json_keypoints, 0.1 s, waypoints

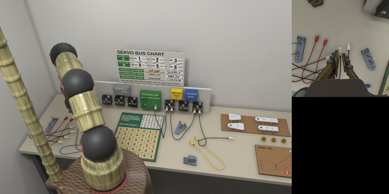R 562 445 78, 17 7 -98, 35 -94 -1, 12. Base. Camera -543 -373 1264, 74 24 -63, 27 -96 -5
{"arm": {"points": [541.2, 436.7, 196.4, 556.0, 460.0, 78.5, 567.2, 430.3, 78.3]}, "base": [0.0, 0.0, 0.000]}

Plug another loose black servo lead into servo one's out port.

{"arm": {"points": [505.6, 413.7, 317.3, 522.0, 429.4, 199.1, 528.7, 410.6, 199.2]}, "base": [0.4, -0.2, 0.000]}
